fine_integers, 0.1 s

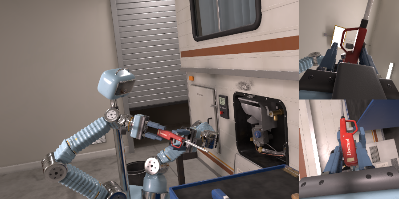R 386 -210 1010, 94 17 -29, -26 -20 -95, 34. L 447 -214 986, -26 -93 25, 25 19 95, 53. Camera 1019 -1194 1320, -56 82 -14, 83 55 -11
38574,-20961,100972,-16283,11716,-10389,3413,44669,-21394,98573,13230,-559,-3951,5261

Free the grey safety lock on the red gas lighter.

38279,-20874,101033,-16304,11666,-10335,40,43390,-20926,98874,13163,-545,-4029,5282
